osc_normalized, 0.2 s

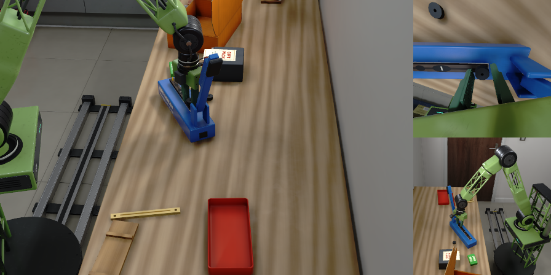R 688 -44 79, 0 0 -100, 48 -88 0, 34. Base. Camera 502 -1469 1088, 13 77 -62, 98 -17 -2

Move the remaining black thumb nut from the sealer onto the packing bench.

[0.000, 0.000, 0.000, -0.001, 0.000, -0.486, 0.34, 0.000, 0.000, 0.000]
